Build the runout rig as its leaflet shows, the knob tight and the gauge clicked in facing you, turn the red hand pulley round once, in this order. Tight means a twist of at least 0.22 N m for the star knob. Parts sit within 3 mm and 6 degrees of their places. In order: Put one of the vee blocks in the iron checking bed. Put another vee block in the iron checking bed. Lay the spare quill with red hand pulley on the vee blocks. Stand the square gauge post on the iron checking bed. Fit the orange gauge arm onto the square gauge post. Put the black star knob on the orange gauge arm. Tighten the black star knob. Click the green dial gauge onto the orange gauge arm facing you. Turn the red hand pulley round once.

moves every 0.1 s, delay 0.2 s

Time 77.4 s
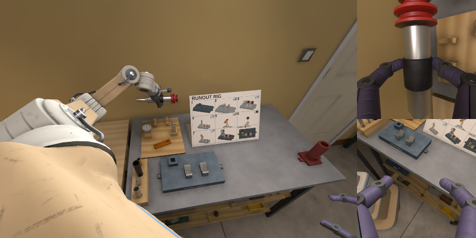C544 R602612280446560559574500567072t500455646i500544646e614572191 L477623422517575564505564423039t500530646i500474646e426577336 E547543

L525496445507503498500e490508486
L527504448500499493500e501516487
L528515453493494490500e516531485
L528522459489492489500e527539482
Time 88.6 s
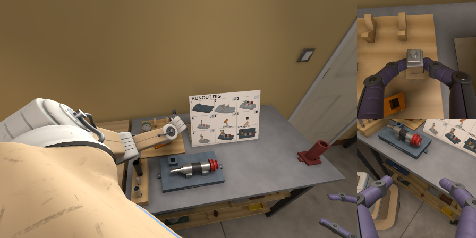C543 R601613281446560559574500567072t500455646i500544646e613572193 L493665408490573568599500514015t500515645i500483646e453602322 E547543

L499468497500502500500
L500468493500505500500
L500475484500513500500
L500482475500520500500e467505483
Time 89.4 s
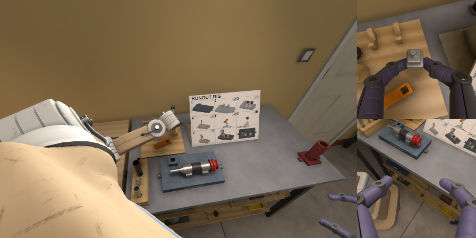C544 R601613281446560559574500567072t500455646i500544646e613572193 L494650399507573568599500489015t500515645i500483646e437603316 E547543

L500495468500527500500e476498484
L500495468500527500500e476493491
L500496469500526500500e477489498
L500496469500526500500
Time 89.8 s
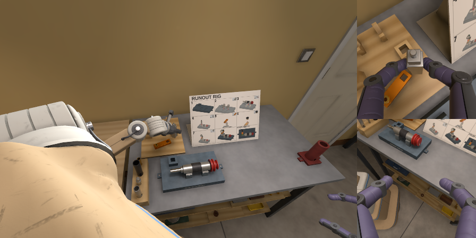C543 R602613281446560559574500567072t500455646i500544646e614572193 L495649387531573561589501454015t500515645i500483646e426603306 E547543

L500496468499527500500
L500495468499528500500
L501495469499527500500
L501496469499527500500
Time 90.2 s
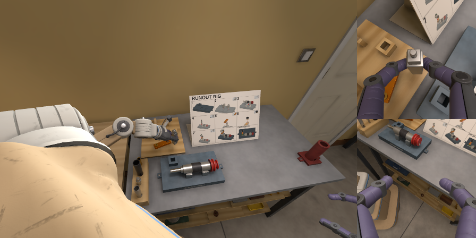C543 R602612281446560559574500567072t500455646i500544646e614572193 L495647374550573547567502425015t500515645i500483646e416598306 E547543

L501497470500527500500t500473486i500540475
L501499471500525500500
L500507477500519500500
L500514485499512500500
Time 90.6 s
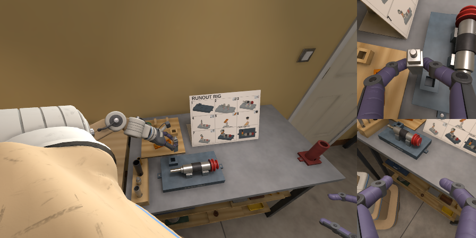C543 R602612281446560559574500567072t500455646i500544646e614572193 L496646364562573528539502408015t500515645i500483646e410591309 E547543

L500510493499506500500
L500503496
hold
hold
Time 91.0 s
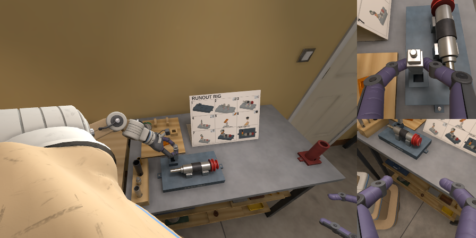C543 R602612281446560559574500567072t500455646i500544646e614572193 L496651356567574512516502401015t500515645i500483646e409590311 E547543

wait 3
L500498499
hold
L500498498
hold
hold
L496498498
L492498497501500499500
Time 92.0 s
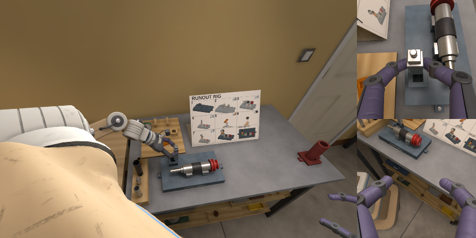C543 R602612281446560559574500567072t500455646i500544646e614572193 L497651355567574512515502401015t500515645i500483646e410590311 E547543

L490498496
L491499496
L494501497
L498501499
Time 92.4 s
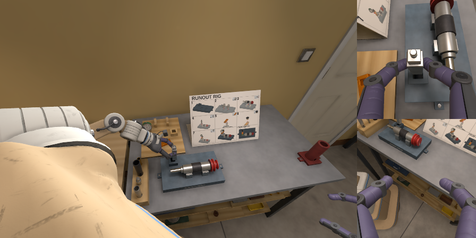C543 R602612281446560559574500567072t500455646i500544646e614572193 L494651355567573512515502401015t500515645i500483646e408590309 E547543

L500502499
L500503499
L499503498
L499502498
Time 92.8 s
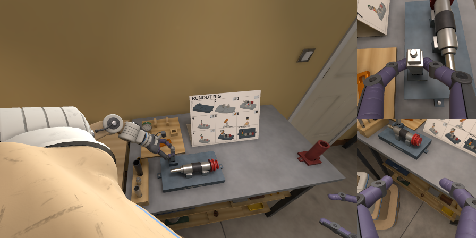C543 R602612281446560559574500567072t500455646i500544646e614572193 L493653355567573512515502401015t500515645i500483646e407590308 E547543

hold
hold
L500497499500499500500
hold
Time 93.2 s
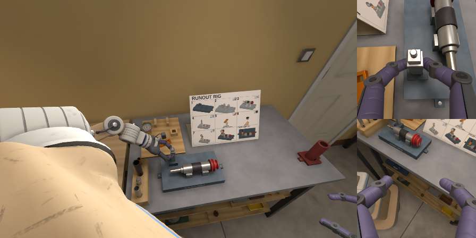C543 R602612281446560559574500567072t500455646i500544646e614572193 L493655355567573512515502401015t500515645i500483646e408590308 E547543

hold
L500503498
L500508498
L500511498
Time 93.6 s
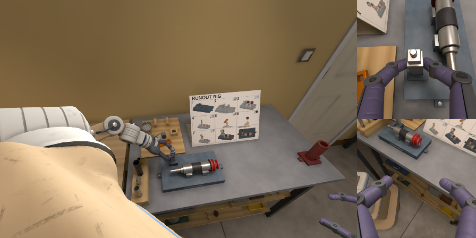C543 R602612281446560559574500567072t500455646i500544646e614572193 L493655355567573513516502401015t500515645i500483646e408591308 E547543

L499511498
L499511498
L499509499
L500505499
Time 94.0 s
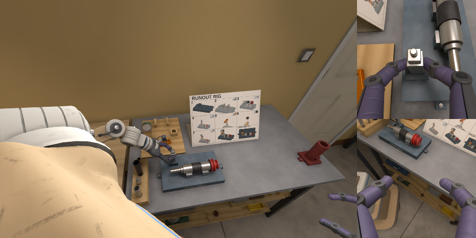C543 R602612281446560559574500567072t500455646i500544646e614572193 L493659355567573513516502401015t500515645i500483646e409592307 E547543

hold
L500499498
hold
L500498498
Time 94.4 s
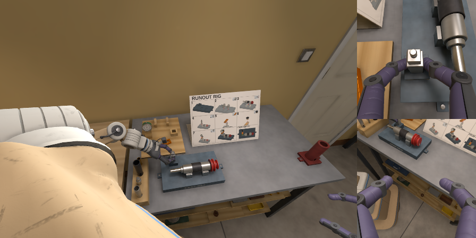C543 R602612281446560559574500567072t500455646i500544646e614572193 L493662355567573513516502401015t500515645i500483646e411594307 E547543

L500491499
L500484499
L500479499
L500478498
L500478498
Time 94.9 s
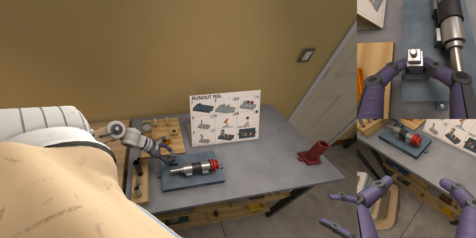C543 R602612281446560559574500567072t500455646i500544646e614571193 L493660355567573513516502401015t500515645i500483646e410593307 E547543

L500479499
L500486499
L499493499
hold
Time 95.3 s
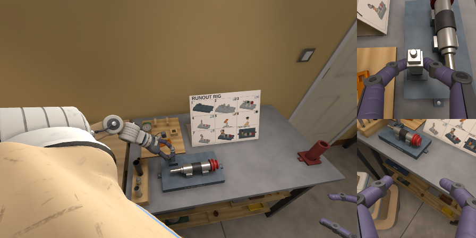C543 R602612281446560559574500567072t500455646i500544646e614572193 L493652354567573513516502401015t500515645i500483646e407590308 E547543

hold
L500500498500501500500
L500502498
L500502498
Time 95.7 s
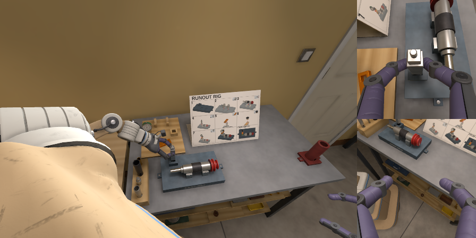C543 R602612281446560559574500567072t500455646i500544646e614572193 L493651355567573513516502401015t500515645i500483646e407589308 E547543

L500501499
L500502499
L500503499
L500503498
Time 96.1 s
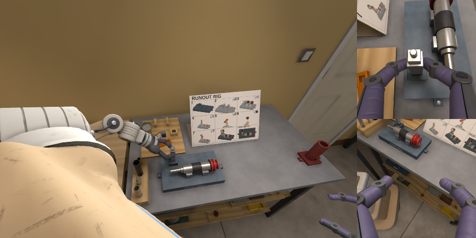C543 R602612281446560559574500567072t500455646i500544646e614572193 L493653354567573512515502401015t500515645i500483646e407590308 E547543

L500502498
hold
hold
hold
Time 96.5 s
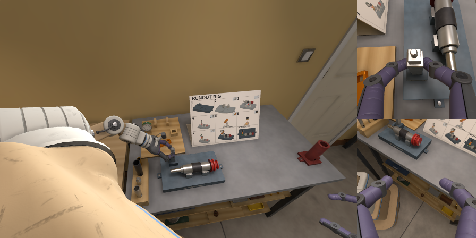C543 R602612281446560559574500567072t500455646i500544646e614572193 L493655354567573512515502401015t500515645i500483646e408591308 E547543

L499503498
L500508498
L500511499
L500511499
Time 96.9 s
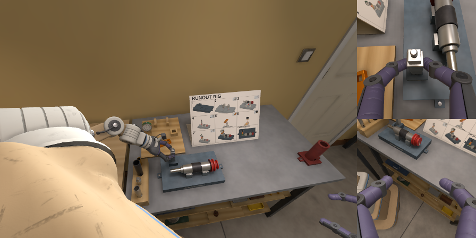C543 R602612281446560559574500567072t500455646i500544646e614572193 L493656354567573512515502401015t500515645i500483646e408591308 E547543

L499511498t500474487i500540474
L500509498
L500506498
hold
